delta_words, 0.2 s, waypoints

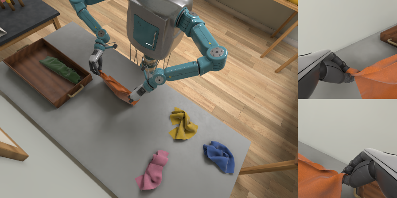R -211 815 601, 13 85 -52, -55 -37 -75, 0, tips 14 38 125, 21 48 125, 4 46 125. L -5 814 446, -30 92 23, 60 0 80, 0, tips 15 -44 125, 23 -51 126, 5 -46 126. Base. Camera 1792, 10 87 48, 99 -12 0

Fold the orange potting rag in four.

R left 13 down 16 near 19 tipnear 1 tipleft 2 open 1t503516494i499490495m501496498 L left 13 down 16 near 19 tipnear 1t501484494i497512495m500504498 B500500500
